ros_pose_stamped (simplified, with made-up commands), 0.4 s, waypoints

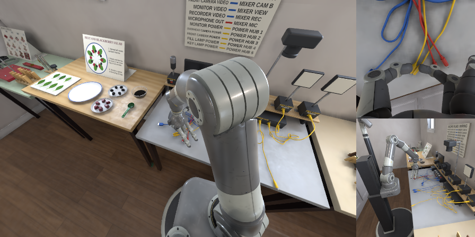R 424 296 25, -3 -5 -100, -52 -85 5, 13, tips 0 -19 158, 30 125 157, 0 17 160, -30 125 157. Base. Head 16 52. Camera 12 177 701, 59 17 -79, 28 -96 0
pose: {position: {x: 0.4236, y: 0.2958, z: 0.0254}, orientation: {x: 0.963, y: -0.269, z: -0.008, w: 0.026}}
gripper: {position: 0.0129}
thumb: {thumb_x: 0.0000, thumb_y: -0.0192, thumb_z: 0.1575}
index: {index_x: 0.0303, index_y: 0.1248, index_z: 0.1568}
middle: {middle_x: 0.0000, middle_y: 0.0170, middle_z: 0.1598}
ring: {ring_x: -0.0303, ring_y: 0.1245, ring_z: 0.1568}
base: {forward: 0.0000, left: 0.0000, turn_left: 0.000}
head: {pan: 0.281, tilt: 0.906}

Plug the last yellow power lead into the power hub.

pose: {position: {x: 0.4236, y: 0.2953, z: 0.0040}, orientation: {x: 0.963, y: -0.269, z: -0.007, w: 0.025}}
thumb: {thumb_x: 0.0000, thumb_y: -0.0195, thumb_z: 0.1576}
index: {index_x: 0.0303, index_y: 0.1251, index_z: 0.1572}
middle: {middle_x: 0.0000, middle_y: 0.0168, middle_z: 0.1597}
base: {forward: -0.0002, left: 0.0000, turn_left: 0.000}
head: {pan: 0.282, tilt: 0.906}
